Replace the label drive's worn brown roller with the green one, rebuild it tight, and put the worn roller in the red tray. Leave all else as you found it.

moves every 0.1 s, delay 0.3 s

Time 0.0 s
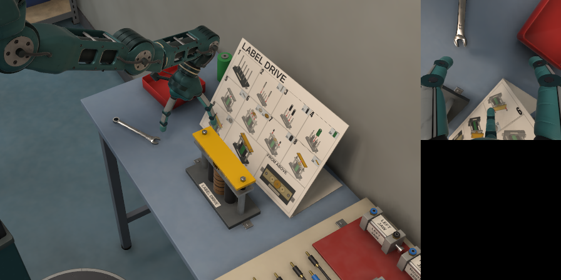C546 R484792555500600500576500565148t500416653i573542653m427542653e454709523

hold
R495503497499496501500t500506500i495497500m505497500
R487508493496489503500t500512500i490494500m510494500
R479512491495481505500t500511500i490494500m510494500
R475511492495475506500t500509500i491495500m509495500
R475508495496472508500t500506500i491495500m509495500
R479502501499471509500t500505500i491495500m509495500
R483496507502470510500t500505500i491495500m509495500
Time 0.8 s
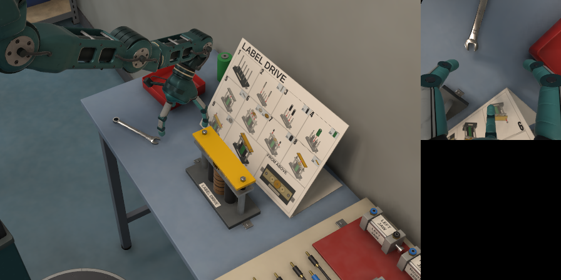C546 R476796552494600493558509581126t500428653i562536653m438536653e450711526

R485493511503470510500t500507500i491495500m509495500
R489487517505471510500t500508500i490495500m510495500
R492483521506471510500t500508500i490494500m510494500
R495480524507471510500t500508500i490494500m510494500
R497477526508471510500t500508500i490494500m510494500
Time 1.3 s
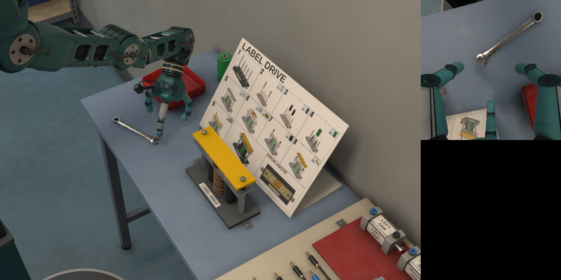C546 R467794556482598490506511599099t500438653i548528653m452528653e444710530

R499474528508471509500t500508500i496497500m504497500
R501471529509471507500t500508500i495497500m505497500
R504469530509471506500t500511500
R506468530509470505500t500503500i494496499m506496499
R509464531510470504500t500511497i485491495m515491495
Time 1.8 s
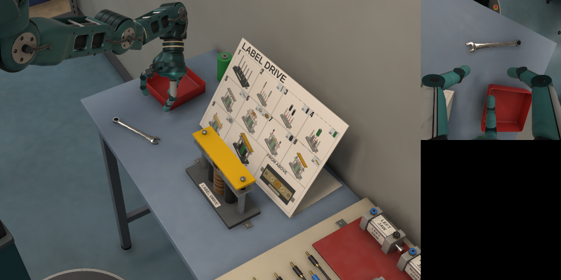C546 R465781570471595491454494589074t500451653i537522653m463522653e442704537

R511464530510470502500t500503500i500500499m500500499
R515462529509471499500t500503500i504502501m496502501
R517461528509471496500
R520460528509472494500
R522461527509473492500
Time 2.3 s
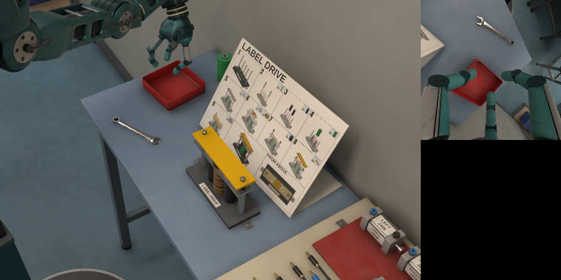C546 R470763585471595490416479550058t500460652i531518651m469518651e441695542

R526460526509475490500
R528462525510477488500
R531464524510480485500
R533467523511483483500
R536471521512486481500
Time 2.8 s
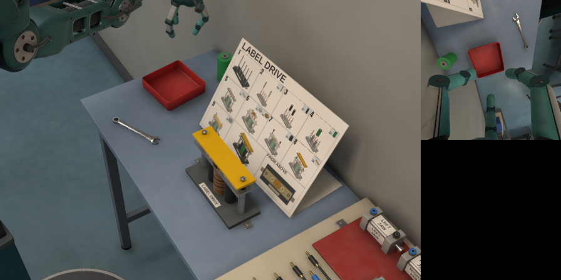C546 R483742600489599496401490502063t500460652i534520653m466520653e441691544

R537477519514489480500
R533486515514493482500
R526495510512497487500
R516501505508499492500
R506501503
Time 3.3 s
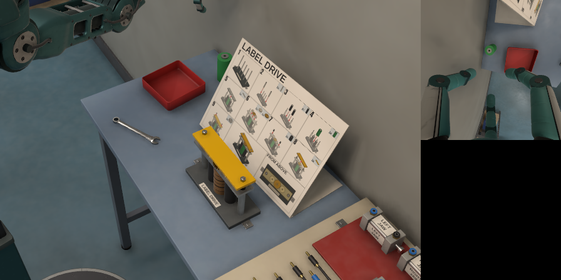C546 R502728611521596518405524480063t500460652i534520653m466520653e442695541

R501501501502500499500
hold
R499501500500500500500
R500500500
hold
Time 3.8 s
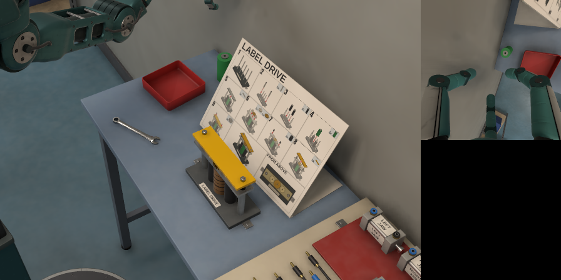C546 R507728612527593526407532482063t500460652i534520653m466520653e443699539

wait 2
R499501500
R499505500e500506500
R500511500e500512500
R500517500e500518500
R501521500e500521500
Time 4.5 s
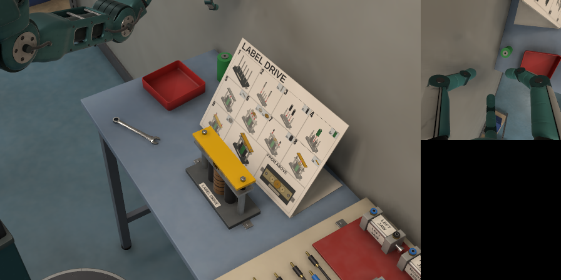C546 R507729613527593526407532482063t500460652i534520653m466520653e442700540

R500526500e500524499
R500529500e499525499
R500525500e500524499
R500524500e500524499
R500522500e500523500
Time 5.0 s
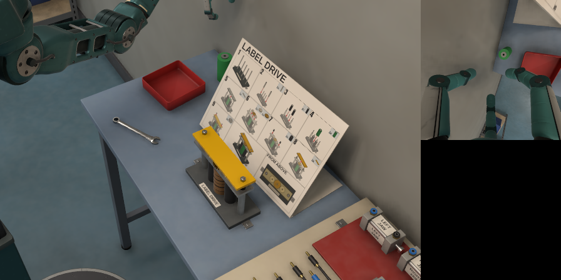C546 R507740612527593526407532482063t500460652i534520653m466520653e442711539

R500523499e500523500
R500522500e500523499
R500522500e500523500
R500524500e500524500
R500523500e500524500
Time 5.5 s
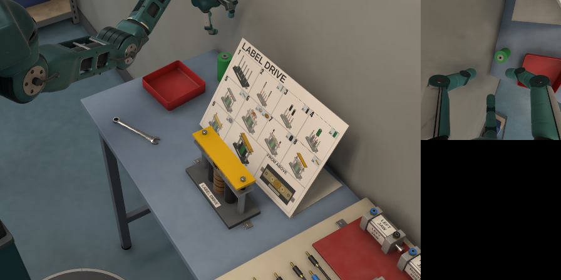C546 R507752612527593526407532482063t500460652i534520653m466520653e442723539

R500524500e500524500
R500523500e500523500
R500522500e500523500
R500523500e500523500
R500523500e500524500
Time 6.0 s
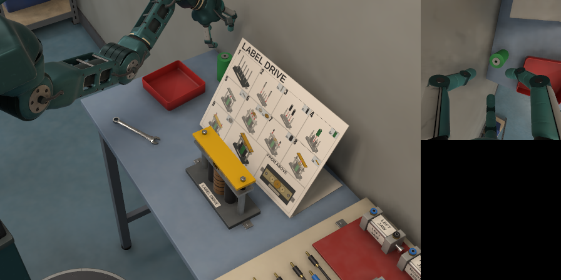C546 R507765613527593526407532482063t500460652i534520653m466520653e442735539

R500521500e500523500
R500516500e500521501
R500511500e500515500
hold
hold
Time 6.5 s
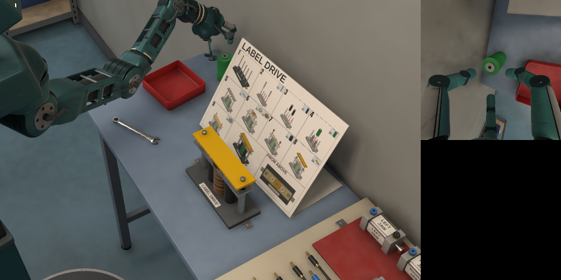C546 R507776613527593526407532482063t500460652i534520653m466520653e442747540

hold
hold
hold
R507507501
R513514501
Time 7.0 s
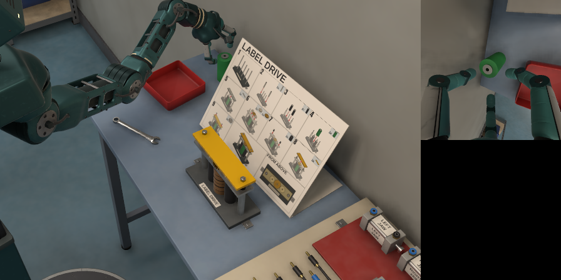C546 R507778612527593526407532482063t500460652i534520653m466520653e443749540

R514520501
R511524501
R507523501
R503518501
R500510500
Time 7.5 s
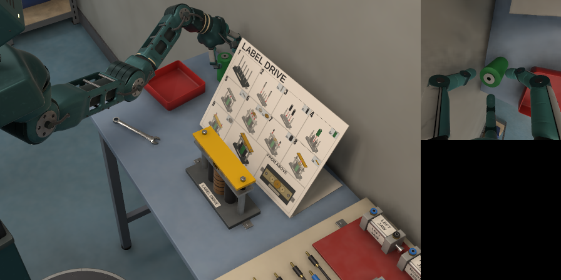C546 R512786613527593525407532481063t500460652i534520653m466520653e445746540

hold
R500501500
hold
hold
hold
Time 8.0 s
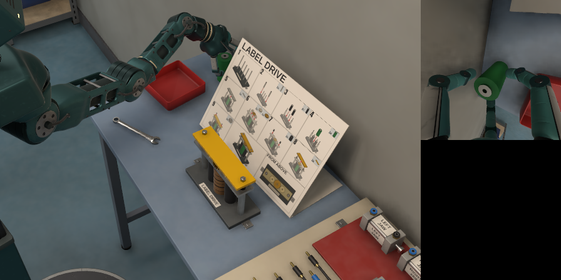C546 R512791613527593526407532482063t500460652i534520653m466520653e445747539

Rt500506500i495497500m505497500
Rt500511500i490494500m510494500
Rt500512500i489494500m511494500
Rt500512500i489494500m511494500
Rt500502499i496498498m503498498
Rt500508496i488493494m511494494
Rt500514493i481489490m518489490
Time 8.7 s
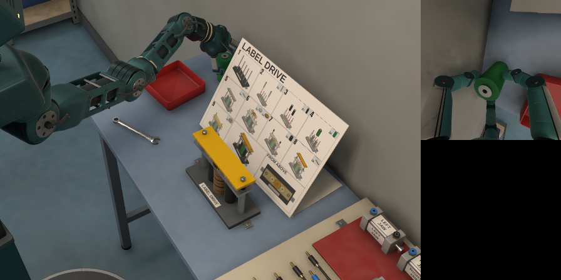C546 R512791613527593526407532482046t500469653i527516653m473515653e445746539

Rt500516493i479488489m520488490
R499494500t500515494i480488490m519489491
R499484499i480488491
R497476499
R493470496
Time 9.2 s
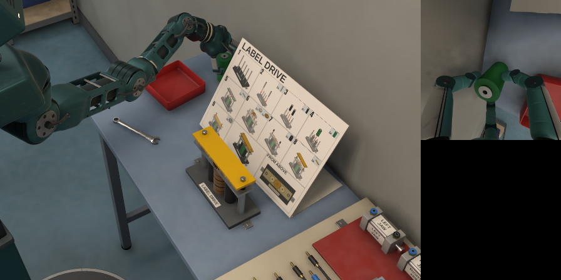C546 R512791613527593525407532481043t500471652i526515652m474515652e445747539

R488472495
R486478493
R488487494
R494494497
R499498499
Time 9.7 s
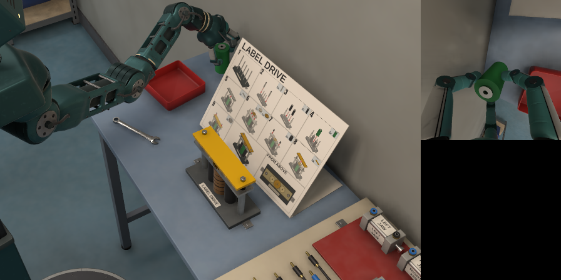C546 R509779612527593526407532482043t500471652i526515652m474515652e443749539

hold
hold
hold
R488499493500499500500
R474499486
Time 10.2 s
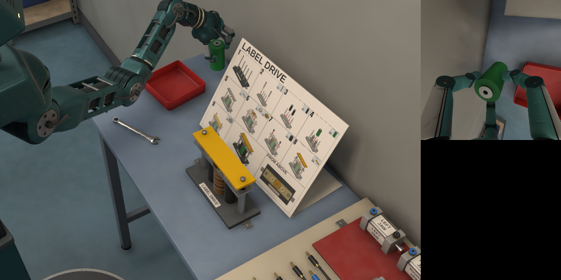C546 R507776611527593526407532481043t500471652i526515652m474515652e443750539

R462499480499498500500
R455498477499498501500
R452498475
R451499475499499501500
R452500475498498501500
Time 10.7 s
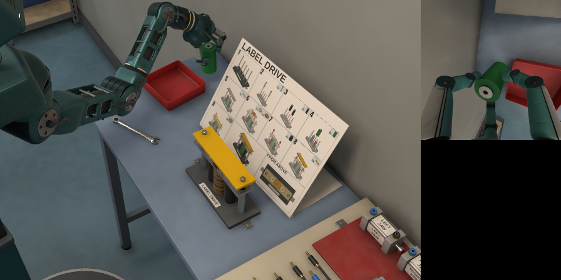C546 R495776604527593526408532479043t500471652i526515652m474515652e435762534

R452500474
R452501474499498501500
R451502475
R452505475499499502500
R453508475498499502500
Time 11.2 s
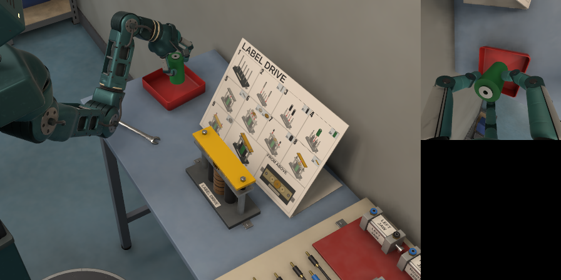C546 R470776591525593526408531477043t500471652i526515652m474515652e422775527

R459517478498499501500
R467525483
R480526489
R491522495
R498513499
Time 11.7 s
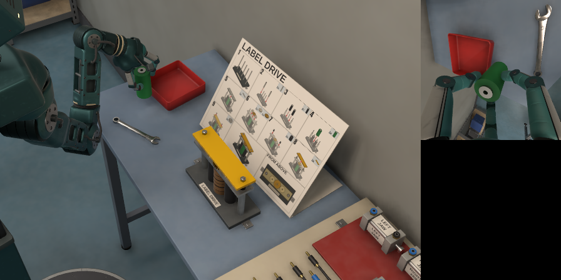C546 R447781579524594525408530474043t500471652i526515652m474515652e410785517

R499505500500499501500
hold
Rm520490492
Rm520490492
Rm520490492
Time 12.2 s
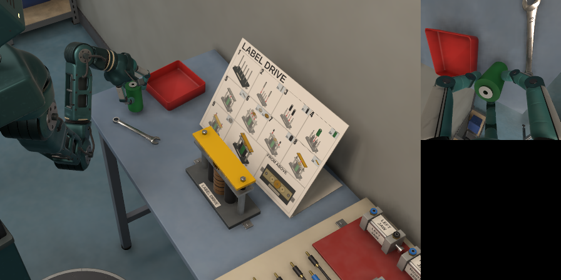C546 R443789577523594525408529474043t500471652i526515652m474515652e408787512

Rm520490492
R500501500i479489490m520490491
R500504500i479489490m520490491
R499505499i479489490m520490491
R499504499i479489490m520490491
R500503500t500514495i479489490m520490491
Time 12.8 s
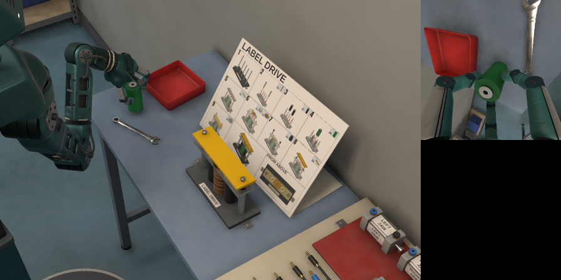C546 R443790577522594525408529474043t500471652i526515652m474515652e408788512

R500503500i479489490m520490491
R500499499i479489491m520490492
Ri479489491m520490492
R500499501i479489491m520490492
Ri479489490m520490491
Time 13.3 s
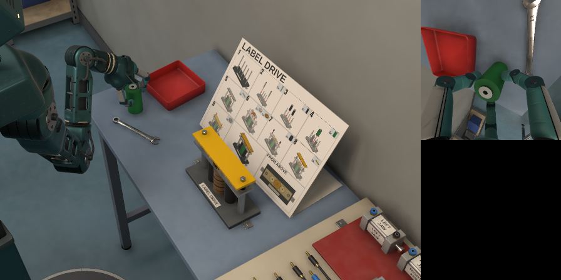C546 R443791577523594525408529474043t500471652i526515652m475515652e408788511

Ri479489490m520490491
Ri479489490m520490491
Rt500510497i485492494m515493495
Rt500503499i495498499m504498499
Rt500499500i501500500m499500500
Rt500499500i501501500m499501500
Rt500498500i501501500m499501500
Rt500498500i502501500m498501500
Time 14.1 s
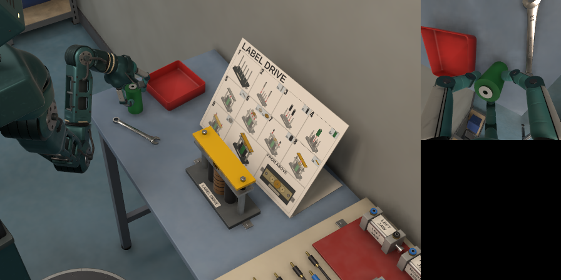C546 R443791577523594525408529474046t500469652i528516653m473516653e408788511

Rt500493500i505503500m494503500
Rt500493500i506504500m493504500
Rt500494500
hold
hold
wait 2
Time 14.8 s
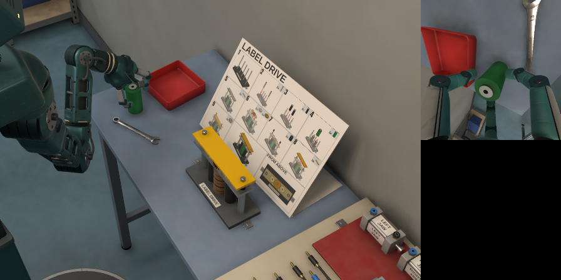C546 R443791577523594525408529474063t500461652i534520653m466520653e408788511

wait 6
R500497500
R500492500e500493499
R500487500e500486499
R500482500e500481498
R500479499e500479500
R500474500e500477503
R501474500e500477503
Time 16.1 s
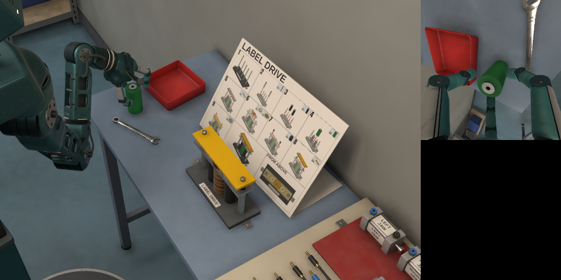C546 R443787577523594525408529474063t500460652i535520653m465520653e408783511

R500475500e500477502
R500478500e500478500
R500479500e500479500
R500480500e500480499
R500479500e500479500
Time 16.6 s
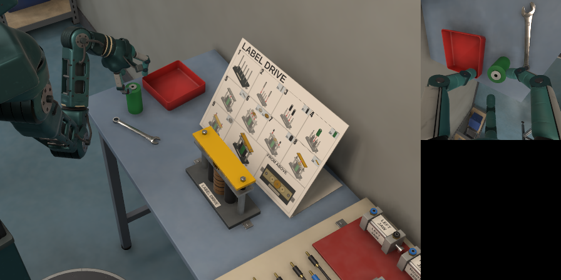C546 R443774577522594525408529474063t500460652i535520653m465520653e408771512

R500480500e500479499
R500479500e500479500
R500480500e500479499
R500478500e500478500
R500478500e500478500
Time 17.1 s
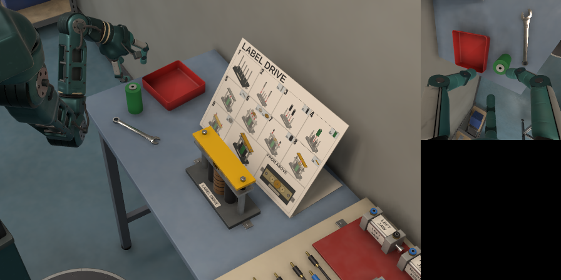C546 R443763577523594525408529474063t500460652i535520653m465520653e408760512

R500478500e500479500
R500478500e500479500
R500479500e500479499
R500479500e500479499
R500479500e500479499
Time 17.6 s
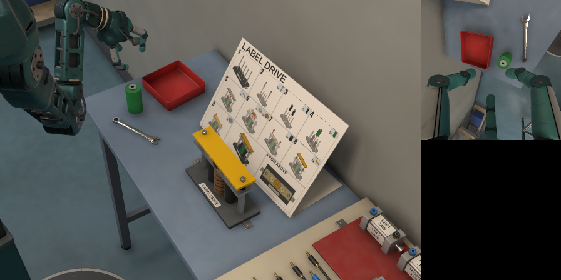C546 R443752577523594525408529474063t500460652i535520653m465520653e408749512

R500478500e500478500
R500478500e500478500
R500480500e500479499
R500484500e499481496
R500489500e499485496
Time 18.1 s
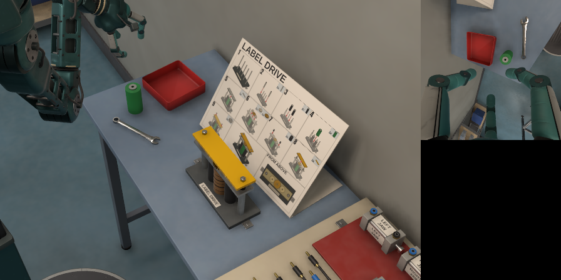C546 R443740577523594525408529474063t500460652i535520653m465520653e408737512

hold
R500498499
hold
hold
hold
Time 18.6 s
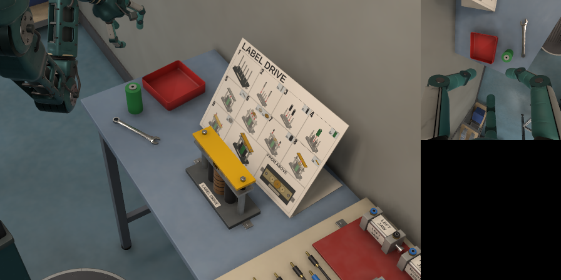C546 R443734577523594525408529474063t500460652i535520653m465520653e408731511

Rt500499501i501500500m499501500
Rt500491503i508504502m492504502
Rt500476504i521512503m479512503
Rt500464501i531518501m469518501
Rt500466498i530517498m470517498
Ri520512496m480512496
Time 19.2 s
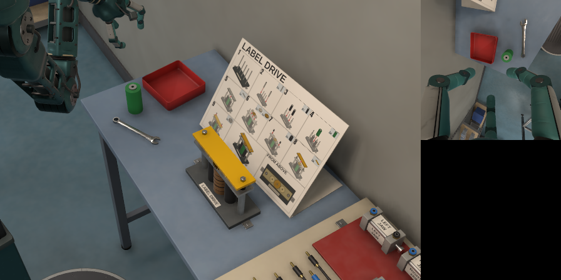C546 R443734577523594525408529474082t500451655i542524655m458524655e408731511

Rt500490497
hold
Rt500498499m499501500
R501500500t500504500i498499500m502499500
R509502494502502502500t500515500i493496500m508496500
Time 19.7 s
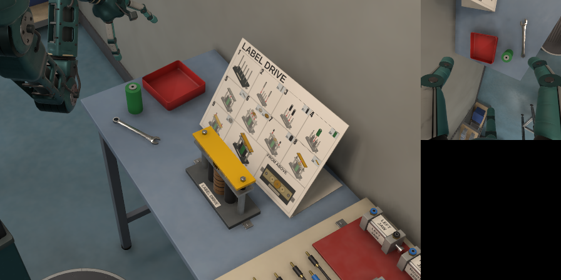C546 R443734577523594525408529474148t500416653i572542652m428542652e408731511

R518505487504505505500t500513500i489494500m511494500
R529509479505509509500t500510500i490494500m510494500
R537512473505514512500t500505500i490494500m510494500
R541514471504518513500t500504500i490494500m510494500
R541516473503521514500t500504500i490494500m510494500
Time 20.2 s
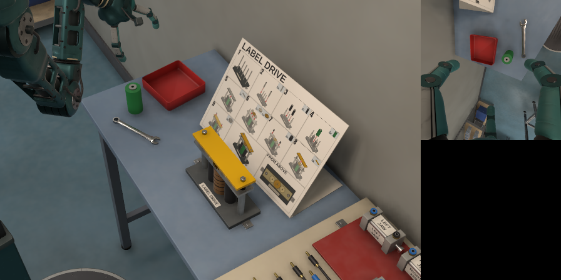C546 R450736572518594528405524481127t500430653i562536653m437536653e412733507

R541517475501522514500t500505500i490494500m510494500
R541517476499524513500t500507500i490494500m510494500
R542517476497525511500t500508500i490494500m510494500
R542516476495525510500t500509500i490494499m510494499
R542516475493525508500t500509500i490494494m510494494
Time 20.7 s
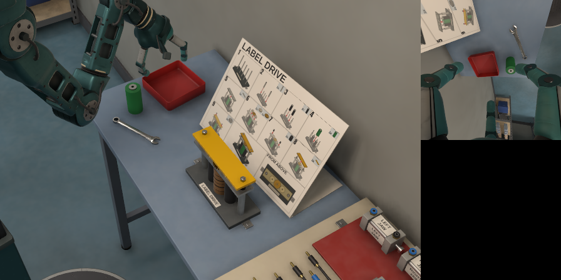C546 R471745558504596528402499519099t500437653i548528652m452528653e424732503

R541516475491524507500t500509500i490494490m510494490
R539515476488522505500t500508500i489494486m511494486
R536513478487520503500t500511495i490494489m510494489
R529510482488516500500t500512490i490494493m510494493
R520506486490511499500t500512488i491495498m509495498
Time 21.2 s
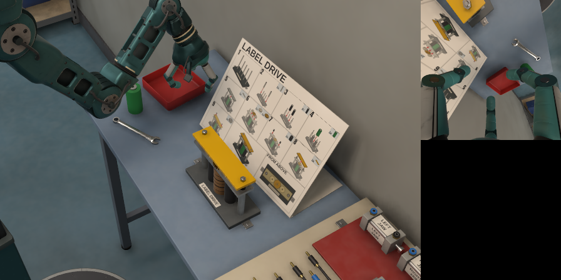C546 R492753545499599514421491560065t500451653i531518643m469518643e438726507

R510503492494505499500t500512488i495497499m505497499
R503501497t500510493i496497500m504497500
Rt500508496i496498500m504498500
Rt500506499
Rt500505500
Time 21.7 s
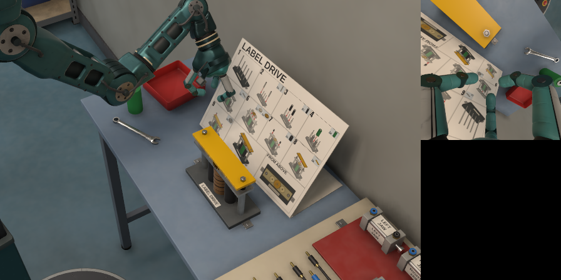C546 R502757538500600500432500573035t500470638i520512636m480512636e444721509

Rt500504500 B495500495
Rt500502499i499499499m501499499 B482500482
Rt500504498i495497497m505497497 B468501468
R497497495t500501499i499499499m501499499 B462501461
Rt500503499i496498498m504498498 B468501468
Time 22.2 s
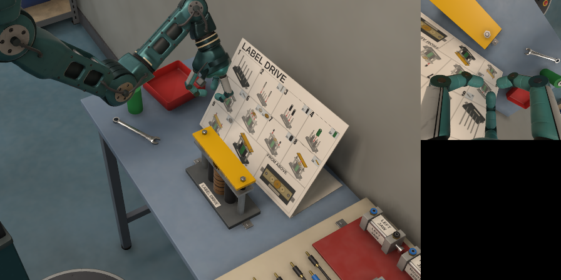C546 R502757535500600499433500574025t500477637i517510636m483510636e442721507

Rt500501501i503502502m497502502 B483500483
R503502505
Ri503502502m497502502
hold
hold
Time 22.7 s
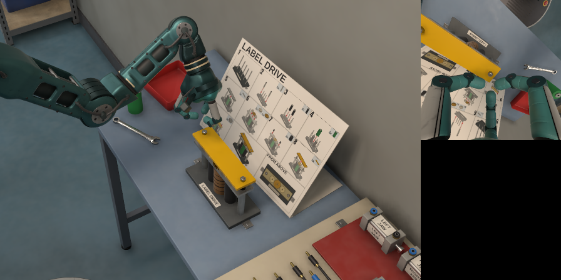C546 R496755514501600501440500580021t500480636i516509636m484509636e436721494

R495496495
hold
hold
hold
hold
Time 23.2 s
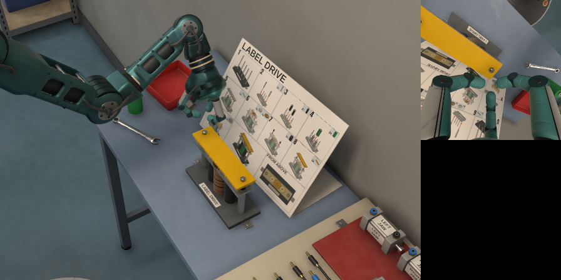C546 R497756516500600500440500580023t500480636i517510636m483510637e437721494

hold
R499506499500504500500
R499513499500509500500
R500519500500514500500
R501522502500517500500
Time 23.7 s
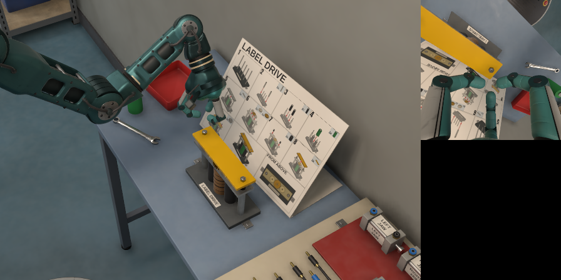C546 R498758517500600500442500581023t500480636i517510636m483510637e437721494

R501523502500517500500
R501523501500515500500
R501520500500510500500
R500517499500505500500
R499510499
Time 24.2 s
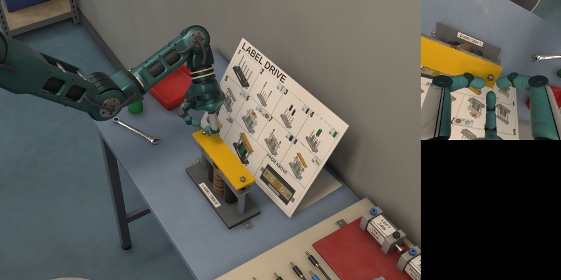C546 R498769518500600500466500594023t500480636i517510636m483510637e439719496

hold
R499503500500500500500
hold
Rt500500501
hold
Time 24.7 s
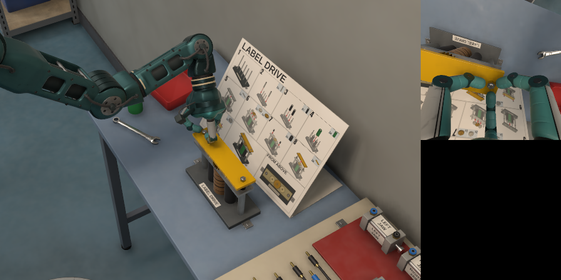C546 R498773517500600500471500596022t500480636i517510636m483510636e439718496

hold
R499502500500498500500
R498502499500497500500
Rt500499501i501501501
R498502499m499501501
hold
Ri501501502
